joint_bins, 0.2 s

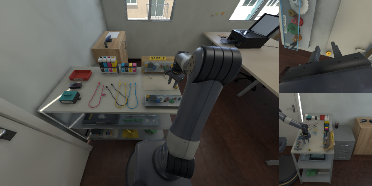R joints 12 34 76 0 71 44, 533 -98 83, -1 1 -100, 83 56 0, 40. Torso joints 422. Base. Head 0 50. Camera 18 153 594, 64 0 -77, 0 -100 0

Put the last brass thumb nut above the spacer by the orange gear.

137 139 113 127 130 91 100 128 128 128 128 128 128
